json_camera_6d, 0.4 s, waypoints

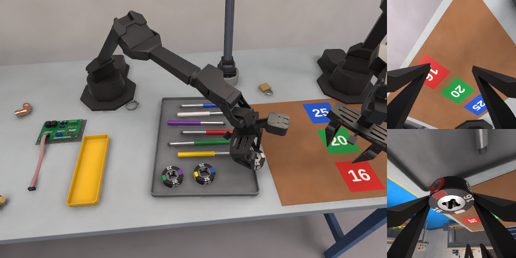R 168 80 689, 41 72 55, 36 -69 63, 59. L 383 55 644, -3 66 75, -67 -57 48, 66. Camera 647, -2 -66 -75
{"right": {"position": [0.168, 0.080, 0.689], "rotation": [-0.836, 0.057, 0.547, 0.364, -0.687, 0.629], "gripper": 0.059}, "left": {"position": [0.383, 0.055, 0.644], "rotation": [-0.743, 0.489, -0.457, -0.669, -0.572, 0.475], "gripper": 0.066}}

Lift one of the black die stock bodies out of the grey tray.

{"right": {"position": [0.229, 0.011, 0.761], "rotation": [-0.868, 0.134, 0.477, 0.254, -0.707, 0.660], "gripper": 0.049}, "left": {"position": [0.383, 0.055, 0.644], "rotation": [-0.744, 0.488, -0.456, -0.667, -0.573, 0.476], "gripper": 0.066}}
